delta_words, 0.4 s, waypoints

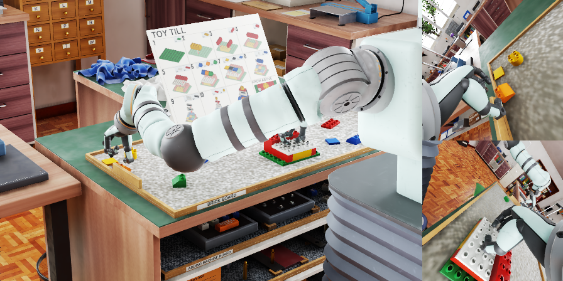R 211 674 1656, -8 99 -6, -79 -10 -60, 12, tips 14 21 92, 15 56 92, 6 37 63. L -217 684 1562, 0 100 0, 75 0 -66, 24, tips 13 -14 91, 13 -65 92, 5 -36 62. Camera 723, 0 37 93, 100 -1 0

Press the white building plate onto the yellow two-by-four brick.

R right 1 down 18 tipaway 0 open 1t499500500i500501500m500500500 L right 1 close 1t501501500i500501500m500500500
